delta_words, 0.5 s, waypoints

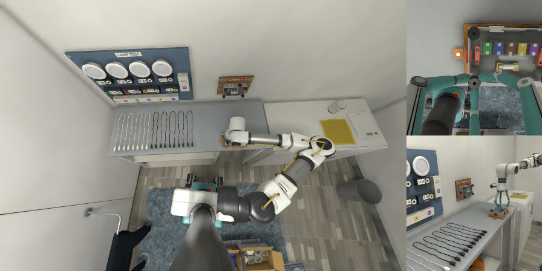R 169 974 304, -1 100 0, 89 1 -45, 16, tips 0 -13 199, 12 7 199, -13 8 199. Base. Camera 1043, 0 94 34, 100 0 0

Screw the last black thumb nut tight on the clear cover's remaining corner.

R down 1 away 1 tipaway 0 close 14t500512496i483491493m518489492 B500500500
